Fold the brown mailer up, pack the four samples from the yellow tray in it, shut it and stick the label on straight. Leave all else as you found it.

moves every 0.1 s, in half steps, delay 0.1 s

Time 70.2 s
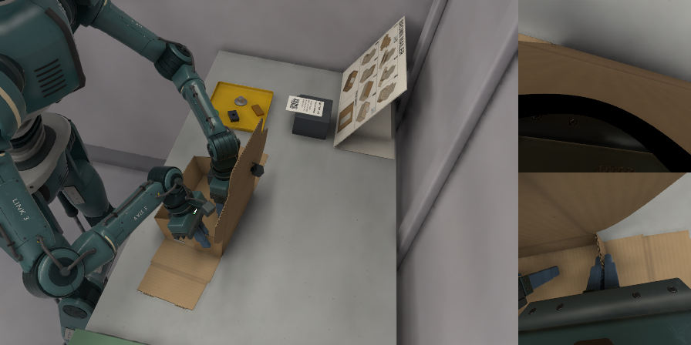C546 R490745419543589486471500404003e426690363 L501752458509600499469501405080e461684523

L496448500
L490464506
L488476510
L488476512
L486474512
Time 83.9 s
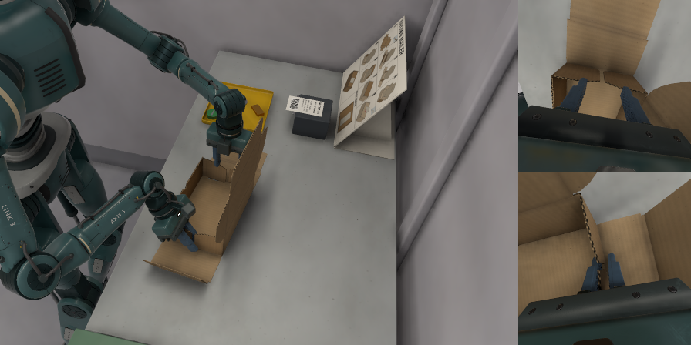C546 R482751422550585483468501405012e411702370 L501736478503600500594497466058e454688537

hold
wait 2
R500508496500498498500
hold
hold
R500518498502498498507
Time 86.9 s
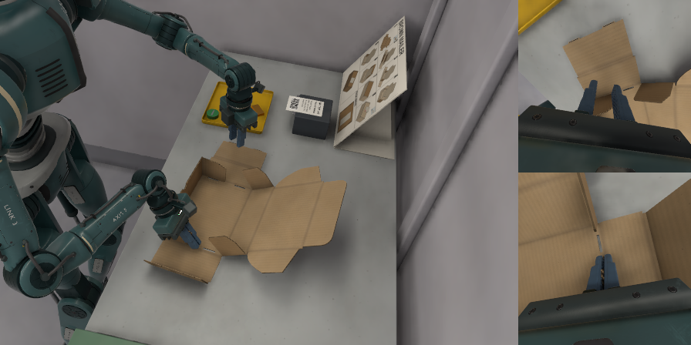C546 R482751423549585483467500405002e411702371 L506729502500600501547501412017e454677556

L528516575502576500500
L528534565502574500493
L523550545504572500500
L519558526504564500500
L512558514502538500500
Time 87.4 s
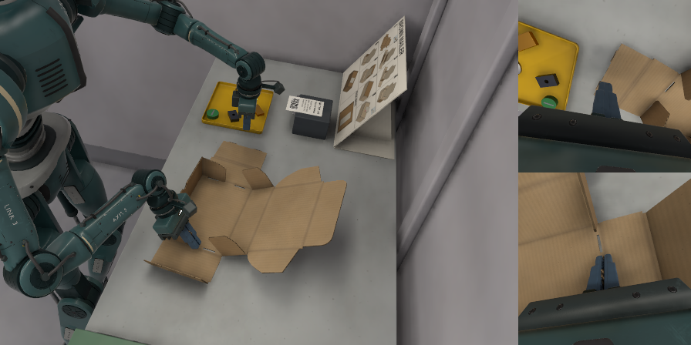C546 R482751423549585483467500405002e411702371 L513737519501600503479503402000e453674561

L508550510500514500500
L504530506
hold
hold
hold
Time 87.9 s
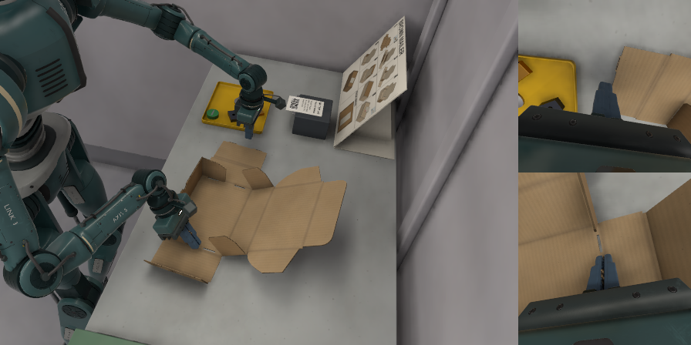C546 R482751423549585483467500405002e411702371 L514746521501600503467503406000e453676560

R502502498500500498515 L500486488500500498514
R502494498500500498531 L499472468498500498520
R506476494e508492490 L496470438e518494484
R512460492 L488476412498500498521
R516470492502500510500 L481478398
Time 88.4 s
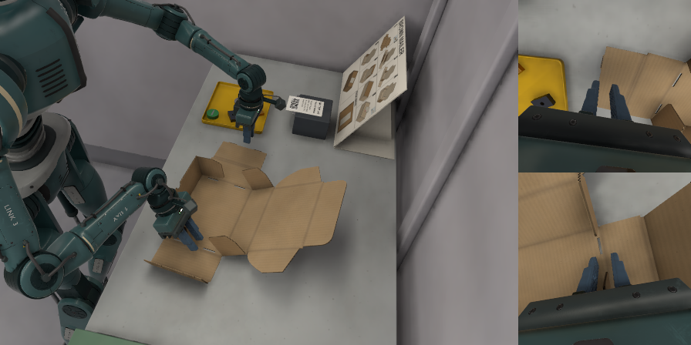C546 R484746422550585483467500405032e413701370 L513740508503600502467503406028e456675556

R518490494507500526500 L475480397498500498514
R524498493511500536500 L471480395
R526498493515502540500 L467480397498500498515
R526498493515502544500 L463484399498500496500
R528498493515502546494 L463492397496500496519
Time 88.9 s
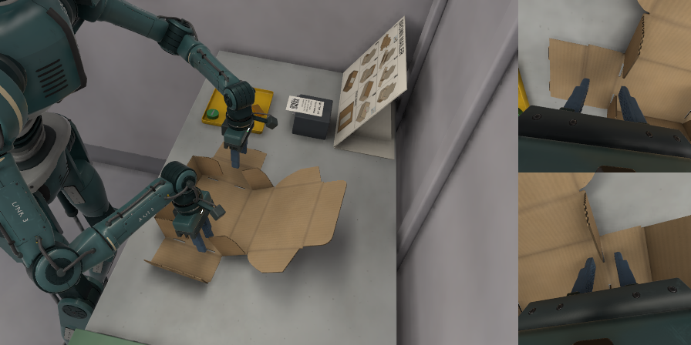C546 R490745420519598492466499406033e424698374 L505734480506600501467502406055e460679542

R528500493515502544500 L470516403e510514434
R528502493515502542493 L476542407498500498517e504518430
R524502493511500538495 L488570432498500496500e493526442
R518500496509500530500 L495588460e483530456
R510500498506500516500 L500570484498500498500e483522476
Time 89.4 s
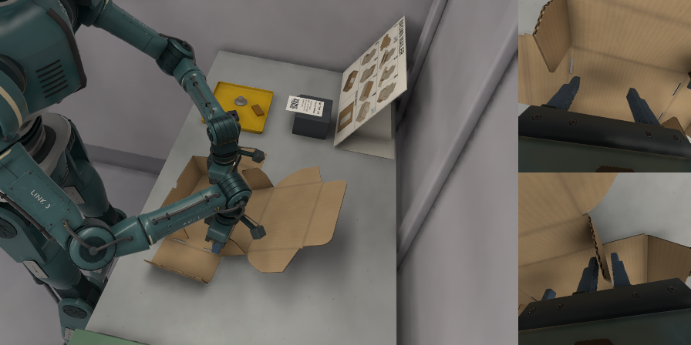C546 R497745418482598503466497406022e439691383 L500748459508600499468502405080e460685525

L500542496e490512492
L500528502
R500500500498502500493 L500522502
L500520502
R504502500500500500494
